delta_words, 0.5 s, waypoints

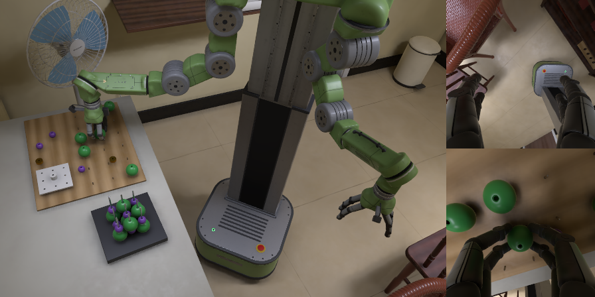R -398 1137 1079, 1 100 0, -2 0 100, 24, tips 19 -20 146, 18 19 146, -18 22 147, -18 -22 147. L 524 1005 645, 0 100 0, -93 0 37, 126, tips 18 74 147, 18 -74 147, -18 -74 147, -18 74 147. Base. Camera 1993, 6 74 67, 100 -8 0

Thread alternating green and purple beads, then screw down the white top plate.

R up 20 near 1 close 15t500507497i500489496m500487496r500513496 L right 0 tipaway 0 B500500500
